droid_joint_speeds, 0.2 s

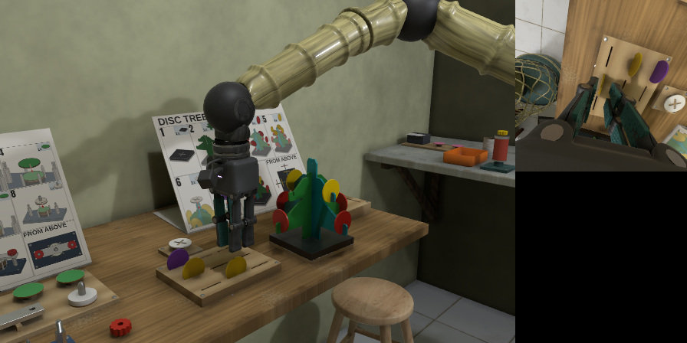R joints 119 -10 65 83 -54 -68 -5, 634 335 94, -1 0 -100, 99 -11 -1, 22. Torso joints 509. Camera 102 863 411, 65 -72 -25, -75 -67 -2

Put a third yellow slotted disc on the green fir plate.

[-0.14, -0.07, -0.14, 0.02, -0.11, 0.19, 0.05, 0.80, 0.001]
